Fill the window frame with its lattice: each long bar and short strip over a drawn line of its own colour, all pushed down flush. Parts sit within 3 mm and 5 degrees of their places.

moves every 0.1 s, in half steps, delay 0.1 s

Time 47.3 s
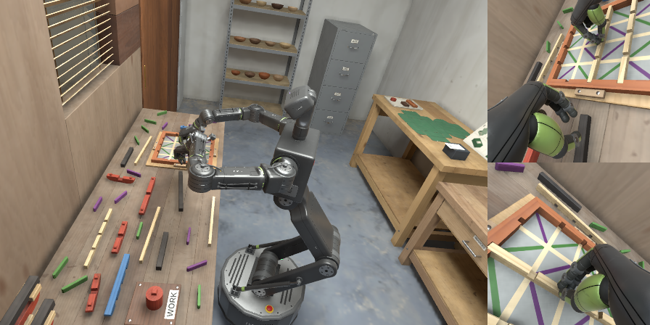C533 R449734633499600501400499497000t515540624i524549625m506548625r490541559l479541554e543685667 L454723569499600499573500431021t515471624i524435626m506435625r490460566l478461560e487672475

R501448496t500495500i500509501m500510501l500500502 L439496397500476500500
R504442497t500489501i502514501m501515501r500500502l500500503e496486499 L439498393500476500500e528498440
R504446497t500488501i501512500m500513501r500500502l500500503e496474499 L439500393500476500500e528498448
R502468500i500507500r500500502 L437498393500476500500e528502450
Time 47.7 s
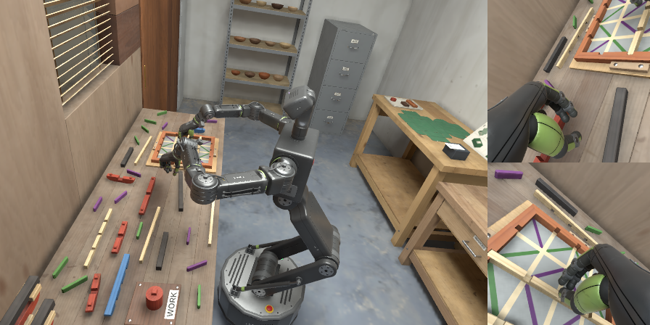C533 R449724632499600501400499497011t515534624i525560626m507560625r490541562l478541557e542681667 L441723546500600499583500445021t515471624i524435626m506435625r490460566l478461560e493672461

Ri499503500r500500502 L435500396500474500500e524502461
Rr500500502l500499501 L435502396498474500500e521506468
L437500395498476502500e518504475
Rr500499501 L437498395500476502500e513500481
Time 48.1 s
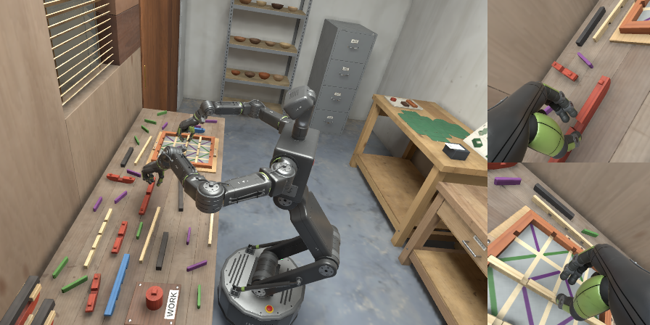C533 R449722632499600501400499497021t515529624i524564626m507565625r490541565l478540559e542679667 L425723521500600499593500463021t515471624i524435626m506435625r490460566l478461560e498673454

Rr500499501l501499501 L437498395500474500500
L437496395500474500500
R502498502 L437500393500476500500
R502498502 L437500395498476502500
